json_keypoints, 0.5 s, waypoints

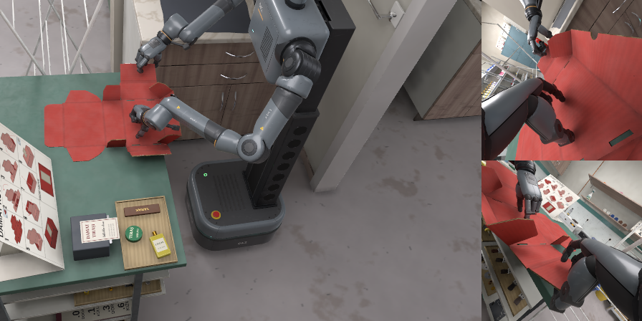R 469 -233 44, 27 14 -95, 83 46 30, 29, tips 17 15 108, 27 77 109, 6 44 75, -13 40 67. L 536 34 21, 31 -6 -95, 3 100 -6, 40, tips 14 -7 124, 27 -85 126, 6 -44 74, -13 -40 66. Base. Camera 783 1263 1580, -31 -52 -79, -95 25 20
{"right": {"points": [436.8, -249.8, 158.1, 448.6, -243.9, 36.4, 489.1, -221.4, 51.1], "thumb": [17.1, 15.5, 108.1], "index": [26.8, 77.5, 108.9], "middle": [5.6, 43.8, 75.1], "ring": [-13.1, 40.1, 67.0]}, "left": {"points": [498.2, 41.2, 134.5, 536.4, 63.5, 19.0, 534.7, 3.5, 22.5], "thumb": [13.9, -7.5, 123.8], "index": [27.0, -84.6, 125.5], "middle": [5.6, -43.6, 73.6], "ring": [-13.1, -40.4, 65.9]}, "base": [0.0, 0.0, 0.000]}

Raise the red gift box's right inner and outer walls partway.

{"right": {"points": [459.2, -191.9, 223.8, 454.7, -197.2, 101.6, 487.2, -161.9, 108.4], "thumb": [17.1, 15.4, 107.1], "index": [27.4, 77.4, 108.9], "middle": [5.6, 43.8, 74.3], "ring": [-13.1, 40.1, 66.2]}, "left": {"points": [499.1, 42.9, 119.9, 536.1, 71.2, 4.1, 534.4, 2.7, 7.1], "thumb": [16.8, -2.3, 123.7], "index": [27.9, -89.9, 125.5], "middle": [5.6, -43.6, 73.7], "ring": [-13.2, -40.4, 65.1]}}
